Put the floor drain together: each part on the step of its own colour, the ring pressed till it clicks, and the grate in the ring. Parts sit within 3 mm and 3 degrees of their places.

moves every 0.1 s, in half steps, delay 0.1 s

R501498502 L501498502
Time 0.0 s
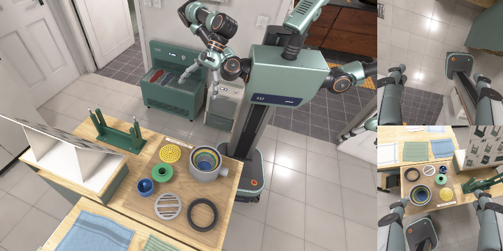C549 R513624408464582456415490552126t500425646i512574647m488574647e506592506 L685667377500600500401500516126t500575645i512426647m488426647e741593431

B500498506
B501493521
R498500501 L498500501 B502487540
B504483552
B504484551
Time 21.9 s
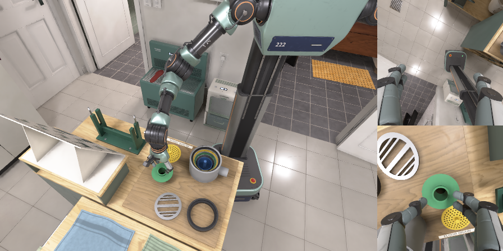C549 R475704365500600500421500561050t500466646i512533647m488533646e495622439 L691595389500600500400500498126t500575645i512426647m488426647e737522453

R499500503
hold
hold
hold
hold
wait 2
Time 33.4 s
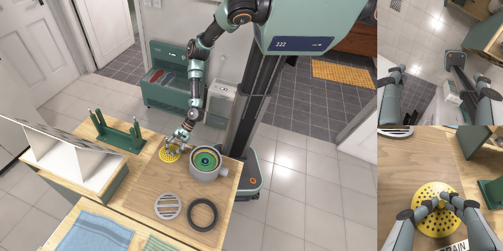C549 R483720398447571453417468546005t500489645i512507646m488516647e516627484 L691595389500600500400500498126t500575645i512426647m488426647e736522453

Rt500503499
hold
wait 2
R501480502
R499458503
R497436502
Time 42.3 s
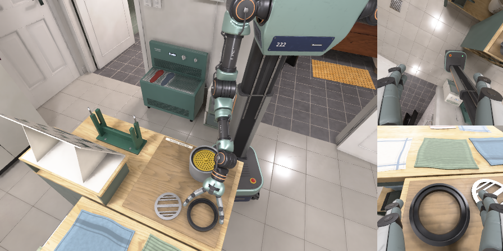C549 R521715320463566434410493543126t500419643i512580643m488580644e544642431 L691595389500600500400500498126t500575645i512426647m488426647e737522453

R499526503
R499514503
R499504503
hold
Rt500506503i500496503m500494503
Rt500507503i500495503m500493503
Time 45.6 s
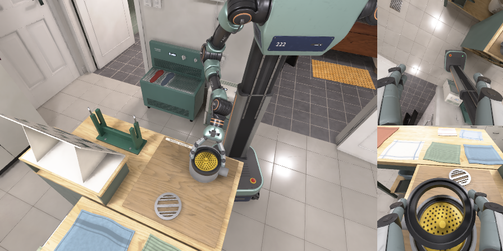C549 R526689370475566429404494527124t500426646i512563649m488571646e532632486 L691595389500600500400500498126t500575645i512426647m488426647e736522453

R501524536t500508502m500488503
R500518517i500499500
Rt500508503m500487504
hold
Rt500506502i500501499m500488503
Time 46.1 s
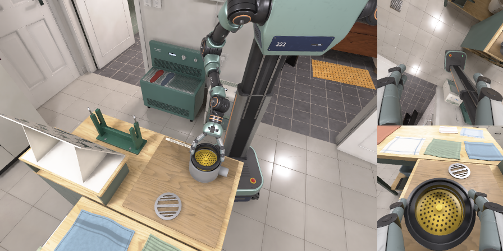C549 R526693376477565428403493525124t500426646i512562649m488571646e533628493 L691595389500600500400500498126t500575645i512426647m488426647e736522453

Rt500508502i500499500m500487503
R501506502497500499500
R501512502494500499500t500508503i500500501
R501514502t500505502i500502500m500490503
R498514501t500504502i500504499m500492502
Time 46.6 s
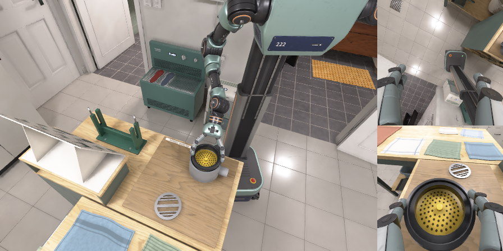C549 R526695376477563426403494526124t500426645i512562649m488571646e534628493 L691595389500600500400500498126t500575645i512426647m488426647e736522453

R498514501t500504502m500493502
R498510501m500492502
Rt500508503i500498500m500489503
Rt500509503i500497501m500488503
Ri500496501m500487504
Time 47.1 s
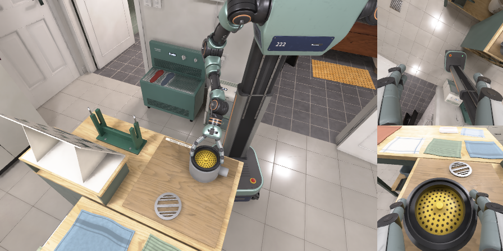C549 R526697376477563426403495526125t500426646i512564648m488571646e534629492 L691595389500600500400500498126t500575645i512426647m488426647e736522453

hold
Rt500506502i500499500m500490503
Rt500502501i500501500m500496501
Rt500499500i500502500m500501500
Rt500497499i500504500m500502500
Rt500497498i500505500m500503500
Rt500496498i500505500m500503500
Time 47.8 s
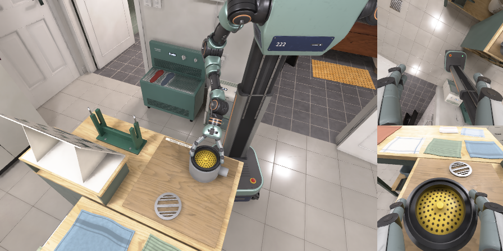C549 R526698376477563426403494525126t500424645i512565649m488574646e534629492 L691595389500600500400500498126t500575645i512426647m488426647e736522453

R500500500t500496498i500509497m500505498
Rt500498499i500509496m500503498
Rm500502499
Ri500505498
hold
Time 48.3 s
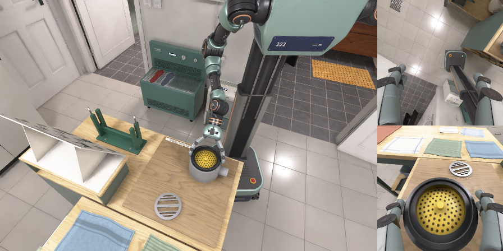C549 R526698376477563426403494526126t500421643i512576645m488579644e535629492 L691595389500600500400500498126t500575645i512426647m488426647e736522453

Rm500499500
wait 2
R498498501
R496488501504498499500
R497480499512496499500
R497482499522492497500
R499488498531488496500t500506502i500495502m500498501
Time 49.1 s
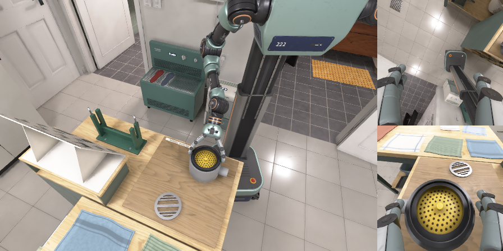C549 R526695376478568430403493523126t500421643i512578645m488578644e532628492 L691595389500600500400500498126t500575645i512426647m488426647e736522453

R499492498534486496500t500514503i500487502m500491503
R499494498534488496500t500513502
R498492497534488496500t500508501m500491502
R499492498535488495500t500501500i500496500m500494501
R497492499535486495500t500500499i500497500m500495500
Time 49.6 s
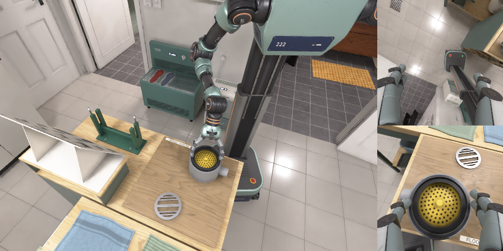C549 R526694376488587451401492509115t500434646i512565647m488568647e520630483 L691595389500600500400500498126t500575645i512426647m488426647e737522453

R497494499534486496500t500500499m500496500
R496494498534488496500t500502500m500496500
R498494497535488495500t500502501i500498500m500498500
R498498497535488495500t500514503i500489502m500490502
R498502497534488496500t500504501i500497500m500498500
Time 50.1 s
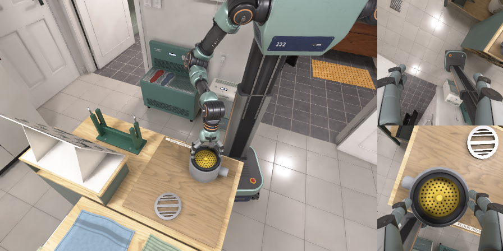C549 R526693376497598480400496495109t500435646i512561647m488562647e513633468 L691595389500600500400500498126t500575645i512426647m488426647e737522453

R499502498529488497500t500512501i500491501m500491501
R500502500522492497500t500494498i500506499m500504499
R499506503513496498500
R499510503
R499512503m500503499
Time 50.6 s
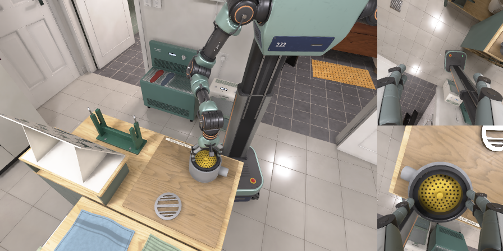C549 R526694376500600500401500488105t500438646i512560647m488560647e516636455 L691595389500600500400500498126t500575645i512426647m488426647e737522453

R499512503500500500500
R499514503
R497518502
R497522502
R497524502i500499500
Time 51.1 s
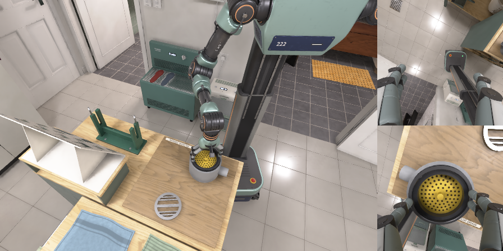C549 R526696376499600500401499487109t500437645i512563647m488563646e518637455 L692595390500600500400500498126t500575645i512426647m488426647e737522453

R497524502
hold
Rt500500501i500498500m500498502
hold
R494520502
R493500500502498496500m500497502
R488480496501494497500t500504500m500493501
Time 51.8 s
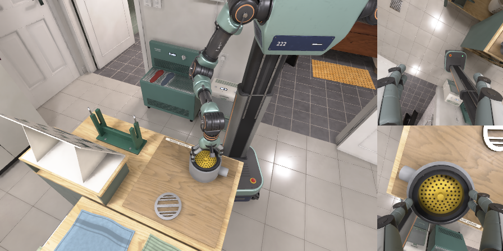C549 R526696376499600499401498488109t500437645i512563646m488563646e518638455 L692595390500600500400500498126t500575645i512426647m488426647e736521453

R473468475499482498500t500511500m500488500
R460462457499470498500t500511500
R454466451500464500500t500508500m500489500
R455468453498460501500t500505500m500488500
R459474455498460501500t500504500m500488500
